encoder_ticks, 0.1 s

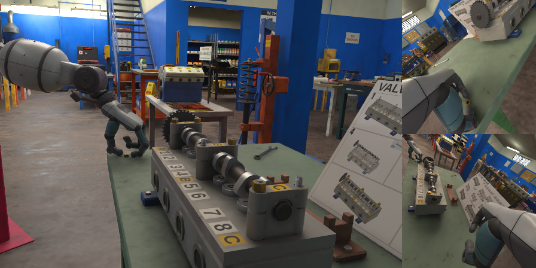R joints 143 80 -88 106 110 -72 -18, 666 -414 221, -1 0 -100, 70 72 0, 10, tips 24 37 133, 26 80 135, 9 54 92. L joints 104 106 -79 126 92 -41 -6, 521 492 0, 0 0 -100, -90 43 0, 11, tips 25 -36 133, 26 -80 135, 9 -54 93. Torso joints 284. Base. Camera 417 -470 297, 32 92 -23, 95 -32 4
3679,2954,1042,3252,3302,1226,1839,10,24,37,133,26,80,135,9,54,92,3229,3254,1148,3485,3100,1578,1974,11,25,-36,133,26,-80,135,9,-54,93,284,0,0,2048

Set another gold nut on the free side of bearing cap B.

3679,2954,1042,3252,3302,1226,1839,10,24,37,133,26,80,135,9,54,92,3229,3254,1149,3485,3101,1577,1973,10,24,-37,133,26,-79,135,9,-54,93,284,0,0,2048
